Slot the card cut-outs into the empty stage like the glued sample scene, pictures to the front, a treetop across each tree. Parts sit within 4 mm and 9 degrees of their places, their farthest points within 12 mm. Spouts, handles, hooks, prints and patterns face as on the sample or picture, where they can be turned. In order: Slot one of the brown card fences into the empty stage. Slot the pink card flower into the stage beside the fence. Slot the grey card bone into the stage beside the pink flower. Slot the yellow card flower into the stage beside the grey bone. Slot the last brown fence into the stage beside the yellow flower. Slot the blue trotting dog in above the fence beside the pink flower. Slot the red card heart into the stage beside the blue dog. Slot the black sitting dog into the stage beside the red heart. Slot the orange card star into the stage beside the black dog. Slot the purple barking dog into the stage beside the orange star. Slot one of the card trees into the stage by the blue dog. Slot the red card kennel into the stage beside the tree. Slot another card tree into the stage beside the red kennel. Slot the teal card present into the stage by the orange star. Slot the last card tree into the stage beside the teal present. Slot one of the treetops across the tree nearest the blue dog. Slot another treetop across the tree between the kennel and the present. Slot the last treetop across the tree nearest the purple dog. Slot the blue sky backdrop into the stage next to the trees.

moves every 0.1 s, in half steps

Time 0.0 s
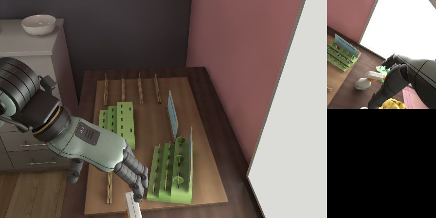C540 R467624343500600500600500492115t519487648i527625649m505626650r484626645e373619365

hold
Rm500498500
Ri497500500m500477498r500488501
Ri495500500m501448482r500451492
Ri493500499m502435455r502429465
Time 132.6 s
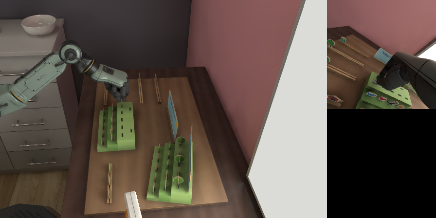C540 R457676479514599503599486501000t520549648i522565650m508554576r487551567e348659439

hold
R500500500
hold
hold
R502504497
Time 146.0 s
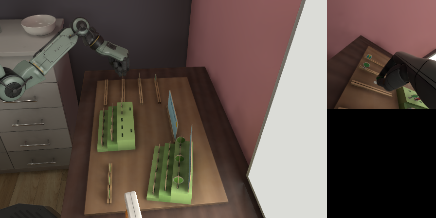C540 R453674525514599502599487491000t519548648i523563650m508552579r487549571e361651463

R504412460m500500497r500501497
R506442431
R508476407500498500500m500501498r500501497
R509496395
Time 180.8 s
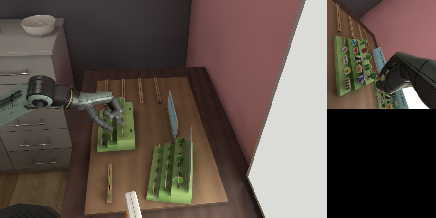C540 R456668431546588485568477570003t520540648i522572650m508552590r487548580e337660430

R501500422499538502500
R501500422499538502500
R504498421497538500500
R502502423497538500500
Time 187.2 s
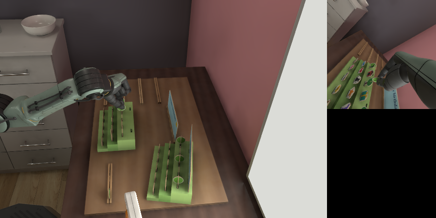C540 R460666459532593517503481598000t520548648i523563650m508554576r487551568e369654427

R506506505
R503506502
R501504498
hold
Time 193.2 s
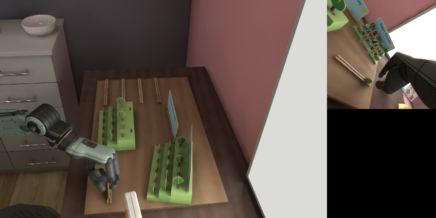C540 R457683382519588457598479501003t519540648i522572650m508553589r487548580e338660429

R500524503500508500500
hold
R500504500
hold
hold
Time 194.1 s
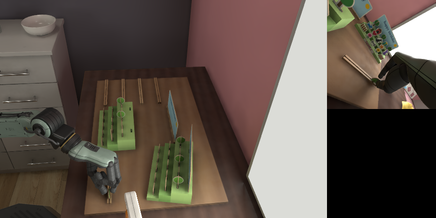C540 R457689384519588457598479499000t520543648i522568651m508553589r487548580e336660430

R500508500t500503501i501494500
Rt500503501
Rt500504500
Rt500502499
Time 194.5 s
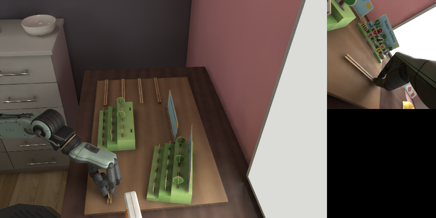C540 R457690384519588457598479499000t519545649i522564651m508553589r487548580e336660430

Rt501506498i501493498m500500499r500500499
Rt501510496i502488496m500500496r500500496
R500494500t501513496i502486495
R500486500m500500496r500500496
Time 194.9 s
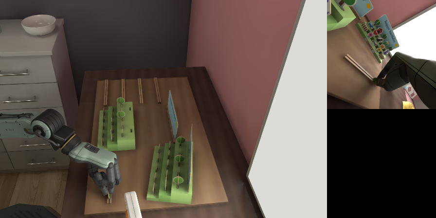C540 R457690384519588457598479499000t519546648i523562650m508553586r487548577e336660430

R500476500t502514496m500500496r500500497
R500470500500498500500m500500496r500500497
R500462500500484503500m500500496r500500497
R499454502500470503500i502487495m500500496r500501497
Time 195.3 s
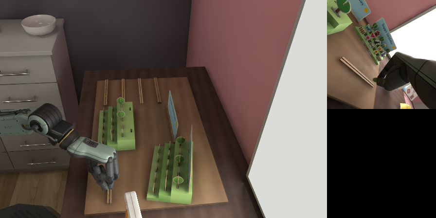C540 R457683384520589458598480504000t519547649i522562650m508553581r487548573e337660429

R499446502502464501500
R498444503503462502500m500500497r500501497
R499442507503462502500m500501497r500501497
R500444516503462502500
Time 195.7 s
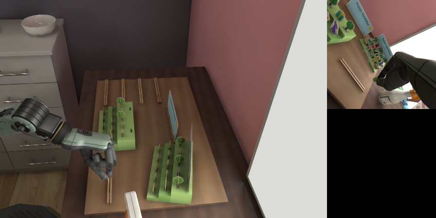C540 R457671386530589466593481531000t519547649i522562650m508553577r487550569e343660426

R502452527502464504500
R501462537502464504500m500500499r499502499
R503478548505462504500
R505492555505462504500
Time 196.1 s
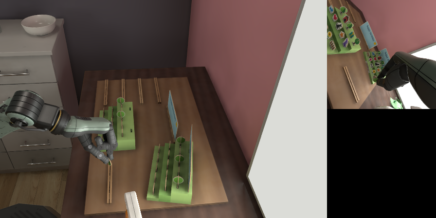C540 R458663394536590477581482556000t519547649i522562650m508554576r486552568e350658421

R507500556502462504500
R505500558502462504500
R504502557505462504500
R505500555505464504500
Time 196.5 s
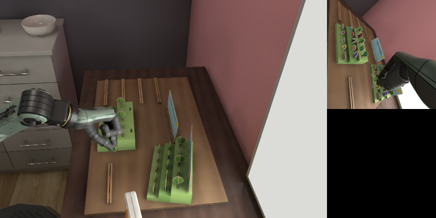C540 R459663407539591489562483576000t519547649i522562650m508554576r486552567e355657420

R505500558503464502500
R507500556503462502500
R507502556505462504500
R507500556503462502500
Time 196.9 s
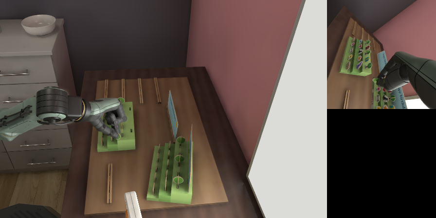C540 R460663420538592502539482590000t519547649i522562650m508554576r486552567e362655418

R507500556503462502500
R506498553502464504500
R506500548502464504500
R506502541503466502500
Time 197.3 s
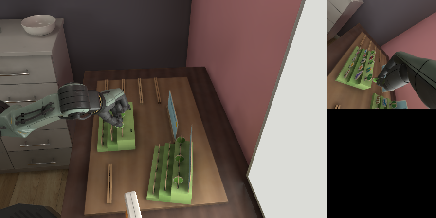C540 R462663433534593513512482598000t519547649i522562650m508554576r486552567e370652418

R504506531503480502500
R501510521502494501500
R498512512
R499512504
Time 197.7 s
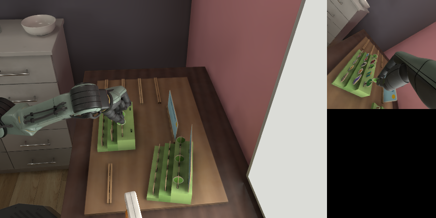C540 R462665438532593517503481598000t519547649i522562650m508554576r486552567e373651419

hold
R501502498
hold
hold
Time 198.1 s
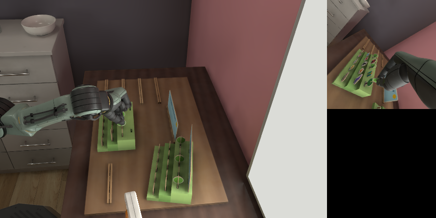C540 R462666438532593517503481598000t519547649i522562650m508554576r486552567e372651419

R502500501
R503502502
R505506504
R505506504
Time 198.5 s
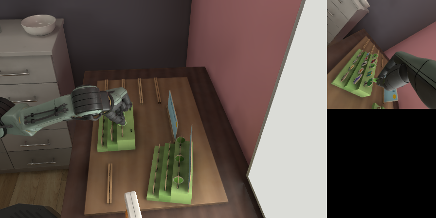C540 R463667438532593517503481598000t519547649i522562650m508554576r486552567e373651419

R503506502
hold
R500502500
hold
hold
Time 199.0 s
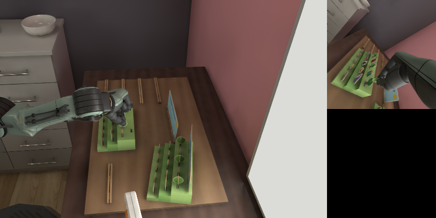C540 R463668438532593517503481598000t519547649i522562650m508554576r486552567e373651419

hold
R497510500
R496518499
R497514500
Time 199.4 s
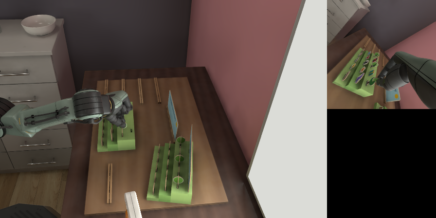C540 R463670438532593517503481598000t519547649i522562650m508554576r486552567e372652420

hold
hold
hold
R500504500
R500508500
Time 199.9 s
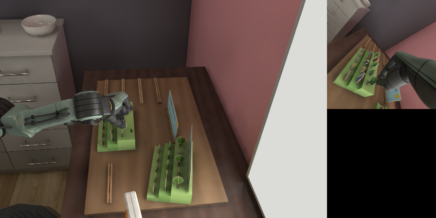C540 R463671438532593517503481598000t519547649i522562650m508554576r486552567e371652420

Rt503513496
hold
hold
R491502498501498486500t502507498i501493498
R484504498504498472500t499500500i500499500
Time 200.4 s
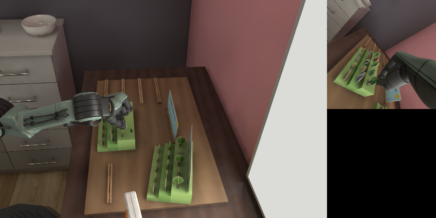C540 R463671438536592518502480598000t519547649i522563650m508554576r486552567e369653420

R488502498503500480500t500499500i500501500
R496500499t500499500
Rt501500500i500501500
Rt501500499i500503500
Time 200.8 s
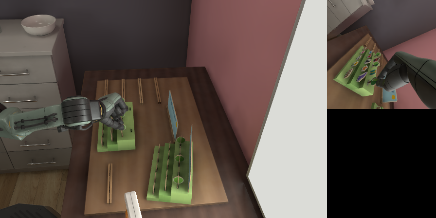C540 R461672438544588519500479598000t519544649i523561650m508554576r486552567e364655421

Rt501497499i499509499m500500501r500500501
R498496499t501494499i498518500m500499506r500498505
R500486497i498519499m500498509r500499506
R501478493t500497500i499506500m500499509r500499506
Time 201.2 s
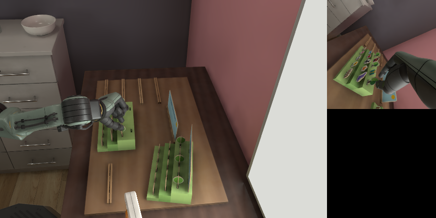C540 R461670438544588519500479598006t520539648i521576650m508553581r486551572e365655421

R502484494t500501500i500497500m500501505r501499506
Ri500493500m500501504r501498505
Ri500496500r501498505
Rm500500502r500499503
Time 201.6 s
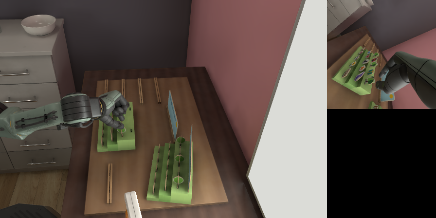C540 R462668437544588519500479598004t520540648i521573650m508553587r487549578e366654420

R497502500m500500502
R483514502
R471526505
R476530504
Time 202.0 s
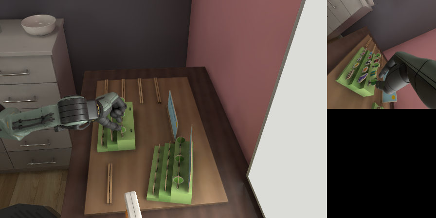C540 R458671438544588519500479598003t520540648i521572650m508553589r487549580e362656421

R490530503
R500526500
R501520498
hold
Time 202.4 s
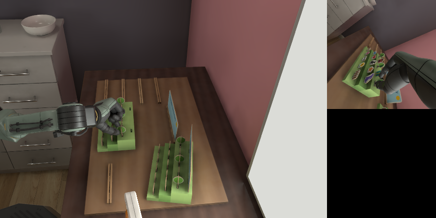C540 R457677438544588519500479598003t520540648i521572650m508553589r487549580e359656422

R498502499
hold
hold
R501502496
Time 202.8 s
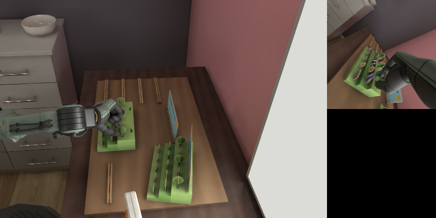C540 R457677438544588519500479598003t520540648i521572650m508553589r487549580e359656422

R501502493
R499500494
hold
R499494504
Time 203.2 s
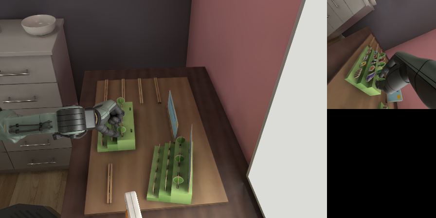C540 R457677436544588519500479598003t520540648i521572650m508553589r487549580e359656422

R499486507
R501474506
R503464502
R517464498
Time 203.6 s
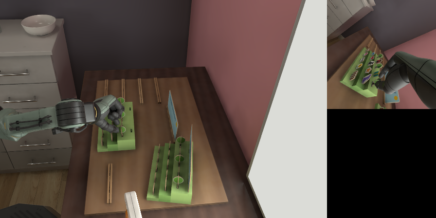C540 R457672438544588519500479598003t520540648i521572650m508553589r487549580e361656421

R531470496
R522484497
hold
hold
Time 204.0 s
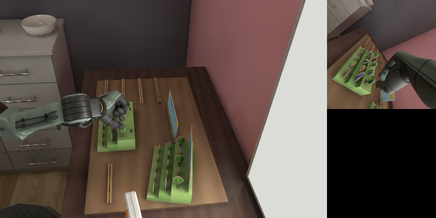C540 R462668437544588519500479598003t520540648i521572650m508553589r487549580e366654420

hold
R500500500
hold
R502498501
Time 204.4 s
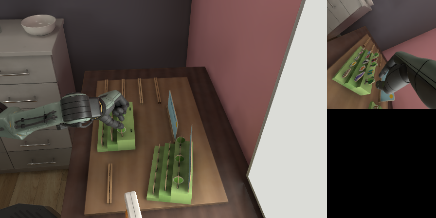C540 R462668437544588519500479598003t520540648i521572650m508553589r487549580e365654420

R503494502500502500500
R509494507503514502500
R516496512507528508500
R520500516508534509500
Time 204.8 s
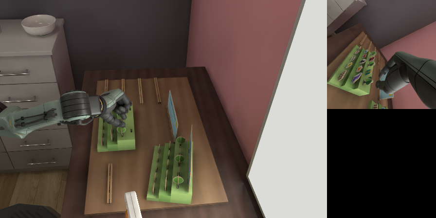C540 R464667438543589516511477597003t520540648i521572650m508553589r487549580e365655421

R526500518507534508500
R532500520507532508500
R535498523507532508500
R537498527507534508500
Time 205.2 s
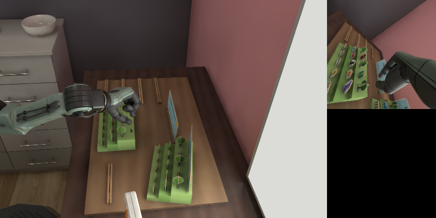C540 R470667442540591511537473589003t520540648i521572650m508553589r487549580e364655424

R542498528507534508500
R542498528507534508500
R542498528507534508500
R542498528507534508500
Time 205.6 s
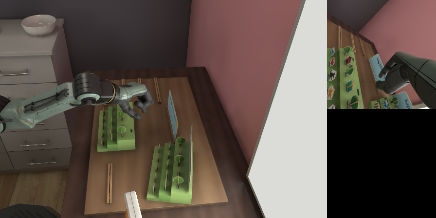C540 R479667448535593506560473575003t520540648i521572650m508553589r487549580e366655427

R542500528507534508500
R542500528507534508500
R543500526507534508500
R543500526507534508500
